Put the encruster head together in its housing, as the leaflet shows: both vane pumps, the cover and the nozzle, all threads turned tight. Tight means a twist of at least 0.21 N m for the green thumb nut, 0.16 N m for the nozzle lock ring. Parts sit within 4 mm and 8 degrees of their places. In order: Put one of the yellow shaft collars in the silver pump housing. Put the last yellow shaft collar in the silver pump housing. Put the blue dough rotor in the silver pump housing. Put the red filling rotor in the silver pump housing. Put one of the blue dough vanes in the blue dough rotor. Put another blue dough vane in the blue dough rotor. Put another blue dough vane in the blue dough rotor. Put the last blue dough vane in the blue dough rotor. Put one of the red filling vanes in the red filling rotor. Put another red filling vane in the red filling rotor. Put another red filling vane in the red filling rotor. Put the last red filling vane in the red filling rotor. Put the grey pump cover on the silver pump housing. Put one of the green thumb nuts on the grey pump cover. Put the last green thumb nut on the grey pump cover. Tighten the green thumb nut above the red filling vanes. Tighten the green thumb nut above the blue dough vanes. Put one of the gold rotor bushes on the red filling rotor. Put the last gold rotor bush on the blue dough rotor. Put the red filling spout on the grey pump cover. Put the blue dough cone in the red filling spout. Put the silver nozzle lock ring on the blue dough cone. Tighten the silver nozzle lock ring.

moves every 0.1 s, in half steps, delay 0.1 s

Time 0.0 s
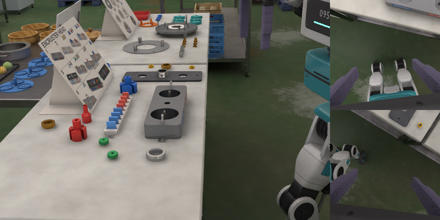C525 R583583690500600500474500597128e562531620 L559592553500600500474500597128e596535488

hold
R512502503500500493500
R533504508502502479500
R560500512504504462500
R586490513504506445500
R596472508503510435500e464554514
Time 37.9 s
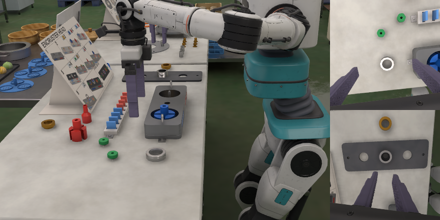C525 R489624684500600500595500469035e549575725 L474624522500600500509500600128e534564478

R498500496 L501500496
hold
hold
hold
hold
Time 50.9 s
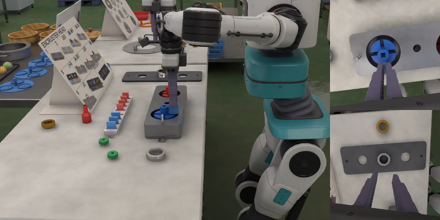C525 R490624685500600500595500468035e550575726 L500645567500600500509500600007e517564495

L500510500
hold
hold
hold
L500510500
L500520500
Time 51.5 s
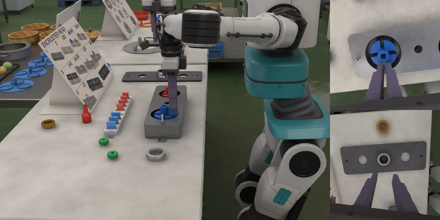C525 R490624685500600500595500468035e550575726 L500646567500600500509500600007e516565495

L500522500
L500520500500500500510
L500512500500500500508
hold
hold
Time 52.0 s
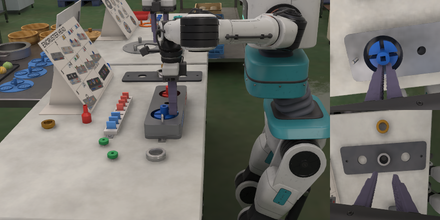C525 R490624685500600500595500468035e550575726 L500651567500600500509500600007e515568495

hold
hold
L500496500
L500480500
L497462501500500500509
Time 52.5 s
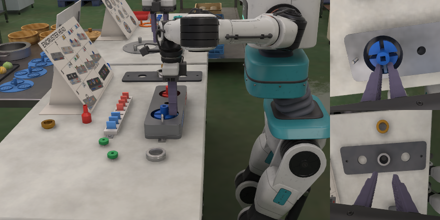C525 R490624685500600500595500468035e550575726 L500651567500600500509500600015e515568495

L479454505
L455456513e492478519
L424474523e479484539
L397494531e467498555
L384508535500502500500
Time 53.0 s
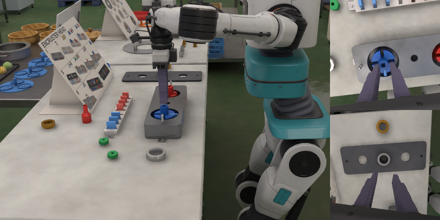C525 R490623685500600500595500468035e550575726 L493641569500600500509500600024e514563499

L383512534
L385518533
L392522531
L418520524e479516566
L447516514
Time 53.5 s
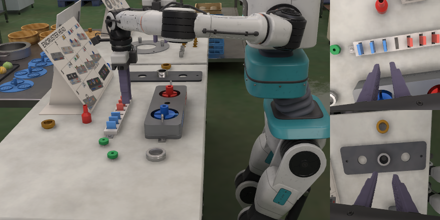C525 R490624685500600500595500468035e550575726 L459644579502600500510500599024e504569520

L471510507499502504500
L489506502
hold
L498502499
hold
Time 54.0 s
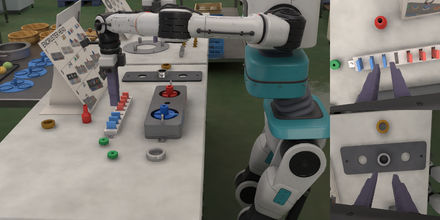C525 R490624685500600500595500468035e550575726 L451647581500600500511500599024e502570526

hold
L498520499
L498540499
L500544500
L500534500500500500476
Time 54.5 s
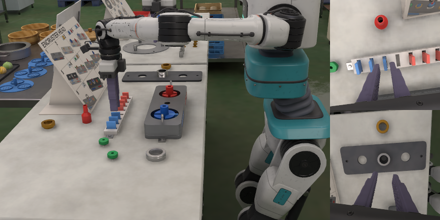C525 R490624685500600500595500468035e550575726 L451652580500600500511500599024e502573526

L500520500
hold
hold
hold
hold
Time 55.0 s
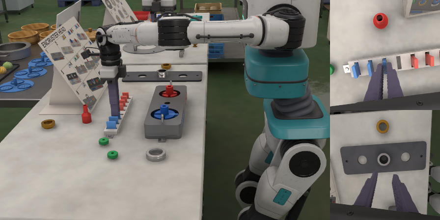C525 R490624685500600500595500468035e550575726 L451656580500600500511500599007e502575527

L500496500
L500480500
L504460498
L517444492e509468477
L535438488e514460461
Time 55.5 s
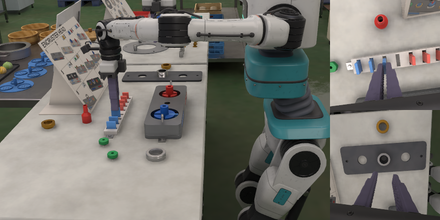C525 R490624685500600500595500468035e550575726 L452650580500600500511500599007e502573526

L562440477501500498500e522454443
L587448468e530460428
L601462462
L604478462
L589500469
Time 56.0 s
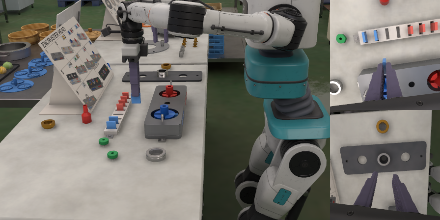C525 R490624685500600500595500468035e550575726 L473636573499600501511500599007e509563509

L566516477
L535528488
L513534495
L504524501
L502512501
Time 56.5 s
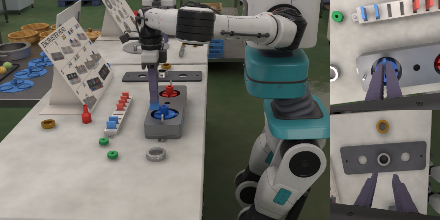C525 R490624685500600500595500468035e550575726 L485642568500600500511500599007e513565499

hold
hold
hold
L501508498e501498498
L501516498500498500500e500498500
L501518498
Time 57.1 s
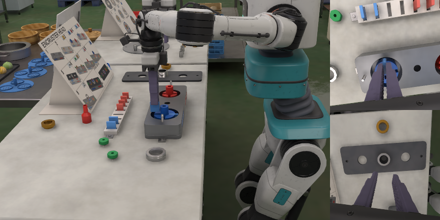C525 R490624685500600500595500468035e550575726 L485643568500600500511500599007e513565500

L502518501
L502512501
L500504500
hold
hold
L500508500
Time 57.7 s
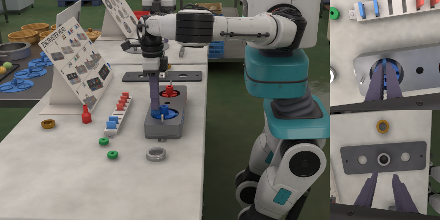C525 R490624685500600500595500468035e550575726 L485647568500600500510500600007e513566500

L500518500
L500522500
L500518500500500500510
L500510500500500500508
L500504500
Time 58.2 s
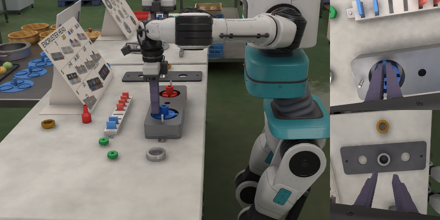C525 R490624685500600500595500468035e550575726 L485651568500600500510500600007e512568500

hold
hold
hold
L499496502
L494484501
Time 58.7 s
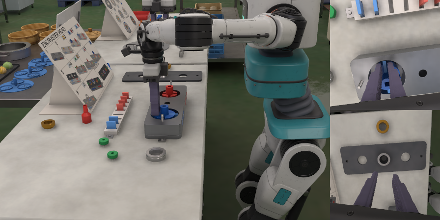C525 R490624685500600500595500468035e550575726 L485651568500600500510500600015e512568500

L484472502499500502509
L457470502
L429476508
L411486510e478498543
L403494511e475504551
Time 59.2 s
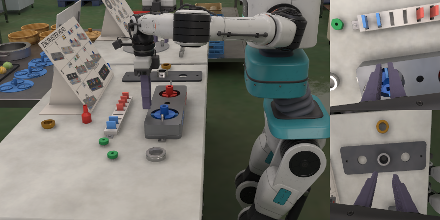C525 R490624685500600500595500468035e550575726 L476645569500600500510500600016e511567503

L406502511e474510555
L414508509e477514555
L436512505e483516542
L459512503501502503500e489514527
L479508503e495504514
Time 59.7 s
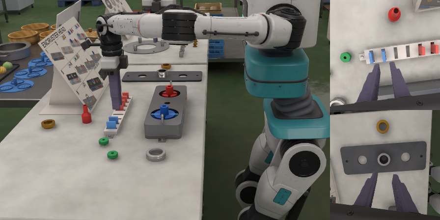C525 R490624685500600500595500468035e550575726 L453646571501600500510500600024e504570518

L492502502
hold
hold
hold
L498520499
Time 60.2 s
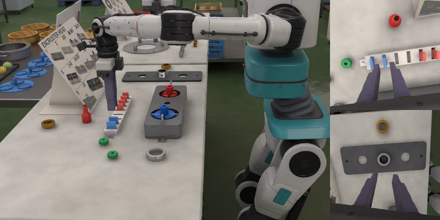C525 R490624685500600500595500468035e550575726 L450647572500600500511500599024e504570519

L498540499
L498544499
L500536500500500500476
L500520500
hold
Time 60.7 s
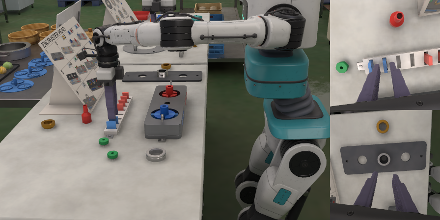C525 R490624685500600500595500468035e550575726 L450655571500600500511500599024e503574520

L500500500
hold
hold
L500496500
L500480500
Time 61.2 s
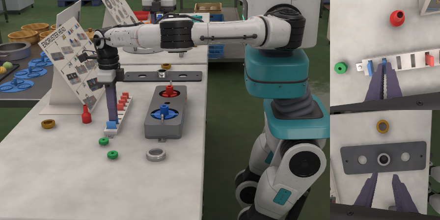C525 R490624685500600500595500468035e550575726 L450656571500600500511500599007e503575520

L504462501500504500500
L521450502500520500500
L537444503500538500500
L551450503499552497500e514468473
L559458506499562497500e515472471
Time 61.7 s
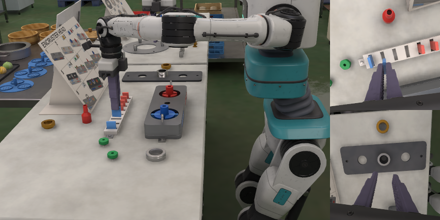C525 R490624685500600500595500468035e550575726 L454646572499600500526500597007e505570516

L563468507498566499500e515480471
L563474507498564499500e514488473
L563480507499564497500e512492475
L563482507499566497500e512490479
L563486507499566497500e511492481
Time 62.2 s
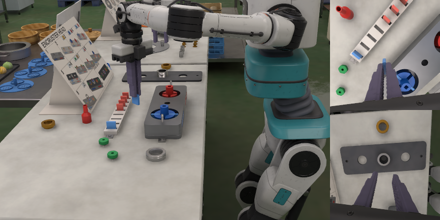C525 R490624685500600500595500468035e550575726 L471637574499600500576500564007e509565509

L562490506500564500500
L562494506500564500500
L562500506499562497500
L552514506499552497500
L537528503500538500500
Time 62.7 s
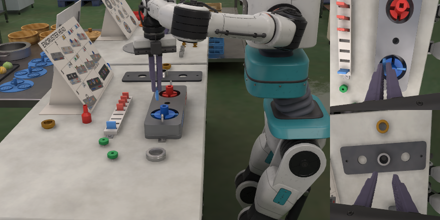C525 R490624685500600500595500468035e550575726 L488634575500600500600500508007e511564504

L520536499500520500500
L505534496e499510497
L499522497
L498510499500500500500
hold
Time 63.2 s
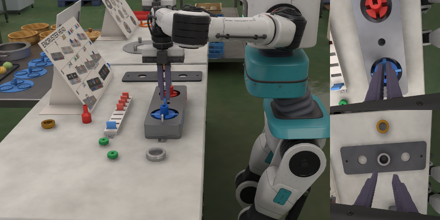C525 R490624685500600500595500468035e550575726 L493642575500600500599500490007e511567503

hold
L500500500
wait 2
L499508497
L499516494500498500500
L498518496
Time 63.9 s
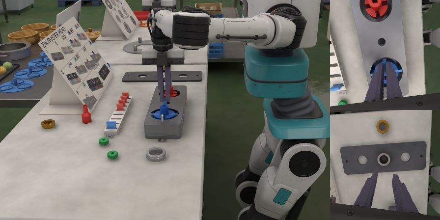C525 R490624685500600500595500468035e550575726 L493644575500600500599500490007e511568503

L498516499
L500510500
hold
hold
L500510500
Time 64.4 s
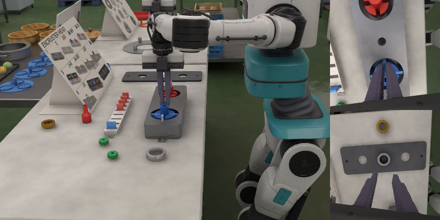C525 R490624685500600500595500468035e550575726 L493647575500600500600500491007e511570502

L500520500
L498522499
L498518499500500500510
L501512498500500500508
hold
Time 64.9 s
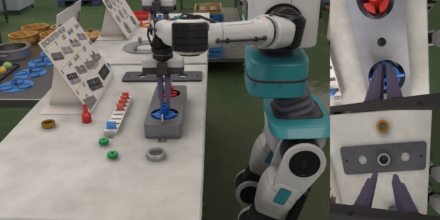C525 R490624685500600500595500468035e550575726 L493651575500600500600500491007e510572502

hold
hold
hold
L499496502
L499480502
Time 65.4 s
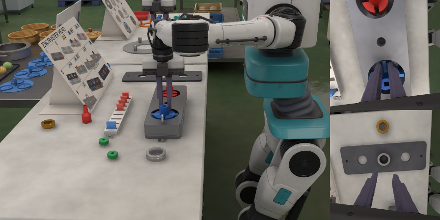C525 R490624685500600500595500468035e550575726 L493651574500600500600500491015e510572502

L497462501500498500509
L488452497500488500500
L474454492500472500500e506474499
L455468488500454500500e502480504
L441486484500440500500e498492506
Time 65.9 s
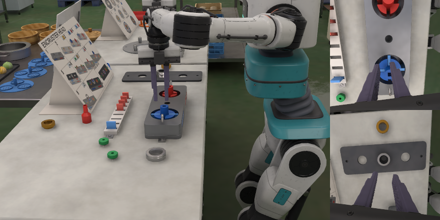C525 R490624685500600500595500468035e550575726 L489641573500600500600500506024e511567502

L435498482500434500500e495502507
L432504483500432500500e493504510
L432508483500432500500e493500514
L434510484500432500500
L434510484499432502500
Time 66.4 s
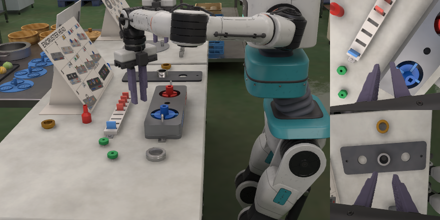C525 R490624685500600500595500468035e550575726 L471641568501600500577499564024e510567505

L433512481499434502500
L433516481501434503500
L436518483501436503500
L449516487499448502500e490504525
L462514491500462500500
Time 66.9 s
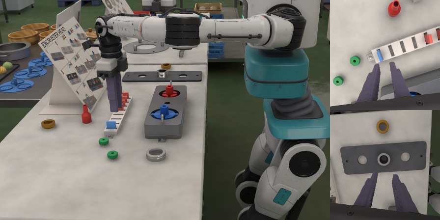C525 R490624685500600500595500468035e550575726 L453645564500600500525500597024e507570511

L479508495502480501500
L494504498501494503500
hold
L499500502500500500500
hold
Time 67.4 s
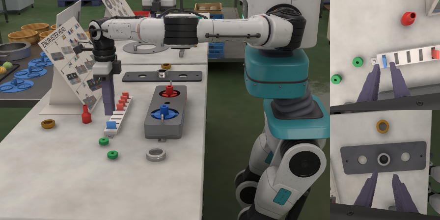C525 R490624685500600500595500468035e550575726 L449647563500600500512500599024e505571514

L500500500
L500502500
L501520498
L501538498
L501542498
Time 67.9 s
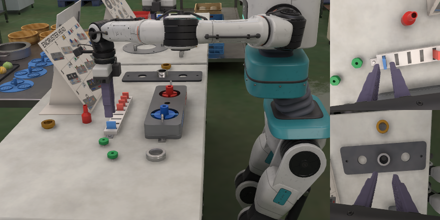C525 R490624685500600500595500468035e550575726 L449650563500600500512500599024e505572514

L501534498500498500476
L500520500
hold
L500500500
hold
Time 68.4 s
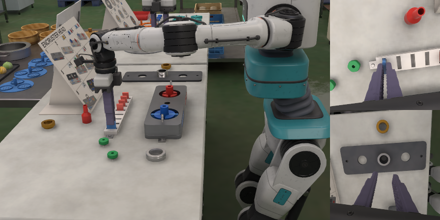C525 R490624685500600500595500468035e550575726 L449656562500600500511500599007e505576514

hold
L500496500
L502478501499502502500
L507458500500508500500
L527444496500528500500e510470478
L547444495500550500500e520462463
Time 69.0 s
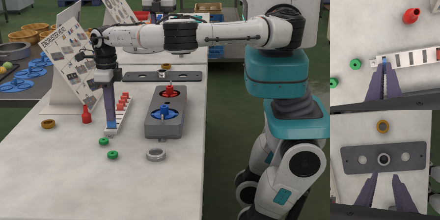C525 R490624685500600500595500468035e550575726 L450651563500600500513500599007e505573513

L559452495500564500500
L568466493499570497500
L568474493499572497500
L568480493498574499500
L568484493498574499500e523490467
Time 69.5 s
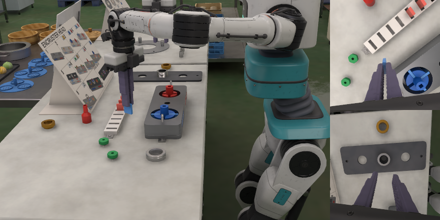C525 R490624685500600500595500468035e550575726 L466639561499600500566500575007e512567501

L567488495499572497500
L567490495499572497500
L567494495498572499500
L562502494498566499500
L551512496499554497500
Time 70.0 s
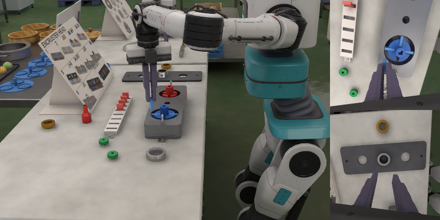C525 R490624685500600500595500468035e550575726 L484636559499600500599501515007e518566492

L530526501501532498500
L509534504e499510497
L501526503e497500505
L499512502e498500503
L500504500
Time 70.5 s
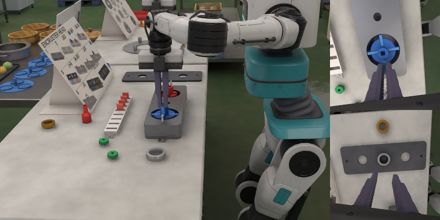C525 R490624685500600500595500468035e550575726 L491642560500600500599500488007e519569490

hold
hold
hold
L501508503500496500500
L501516503500494500500
L501518503
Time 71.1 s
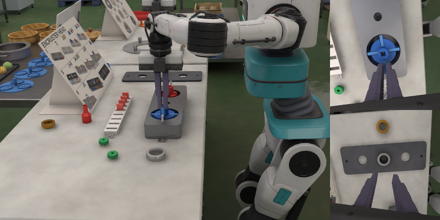C525 R490624685500600500595500468035e550575726 L491643560500600500599500490007e519569490

L500516500
L500510500
hold
hold
L500510500
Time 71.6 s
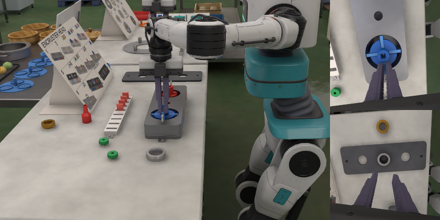C525 R490624685500600500595500468035e550575726 L492647560500600500600500491007e519571490

L500520500
L500522500
L500518500500500500510
L500510500500500500508
L500504500
